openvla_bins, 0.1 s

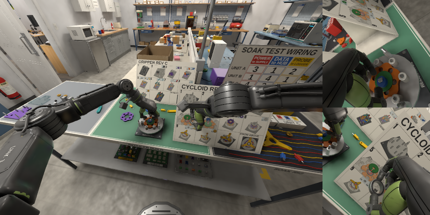R 137 64 449, 0 75 66, -5 -66 75, 17, tips 16 24 107, 17 68 108, 6 44 64, -10 42 57, -22 41 52. L -62 63 606, 1 74 67, -100 -2 3, 16, tips 16 -23 107, 18 -63 108, 6 -44 65, -10 -42 58, -22 -41 52. Base. Head 0 41. Camera 1395, 0 -75 -66

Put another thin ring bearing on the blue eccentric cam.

111 128 134 128 125 125 35 128 128 128 128 128 128 128 128 128 128 128 128 128 128 128 119 122 127 128 118 119 38 128 128 128 128 128 128 128 128 128 128 128 129 128 128 129 128 128 128 128 128
